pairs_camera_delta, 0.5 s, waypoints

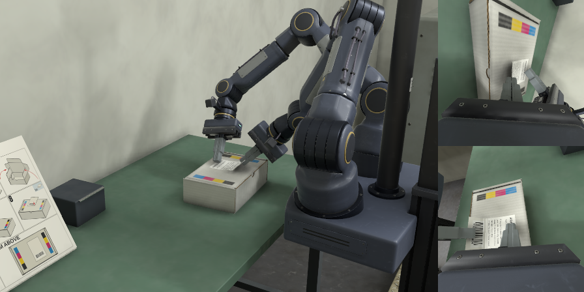R -5 36 1670, -16 93 -34, -89 1 46, 0. L 78 40 1629, -64 55 53, -63 -77 4, 0. Base. Camera 1483, 1 -94 -34

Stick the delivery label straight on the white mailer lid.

R: position x=+1 y=+6 z=+3 rotation rx=+0.0 ry=+0.1 rz=+0.1 | L: position x=+0 y=+1 z=+1 grip=+20 | base forward=+0 left=+0 turn_left=+0.0
